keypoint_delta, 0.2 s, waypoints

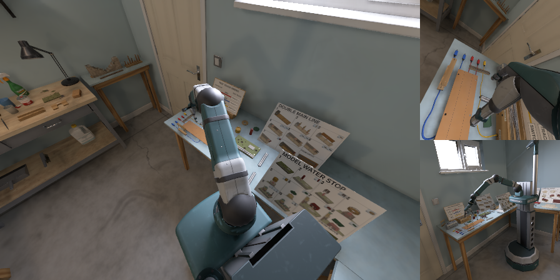R -119 704 789, 10 99 -6, -37 9 92, 71, tips 15 -13 123, 15 103 125, 6 44 74. Base. Camera 858, 0 78 62, 100 0 0

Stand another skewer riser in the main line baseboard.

R462504487525501520498495517t500500500i500503499m500500500 B500500500
